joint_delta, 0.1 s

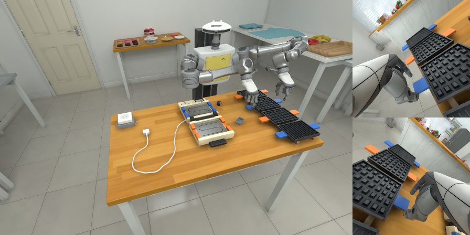R joints 90 40 -72 124 61 -97 102, 581 10 863, 0 0 -100, 100 -4 0, 30, tips 13 19 134, 16 82 135, 7 47 80, -11 43 71. L joints 87 78 -70 115 -107 73 -117, 580 239 863, 0 -1 -100, -100 -4 0, 30, tips 13 -19 134, 16 -82 135, 7 -47 80, -11 -43 71. Torso joints 483. Base. Camera 1361 -637 1475, -78 17 -61, 25 97 -6

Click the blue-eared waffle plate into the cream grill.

R477494481507467507509491t501508500i500493500m500500500r499500500 L480495487514470483523493t501493500i500507500m500500500r500500499
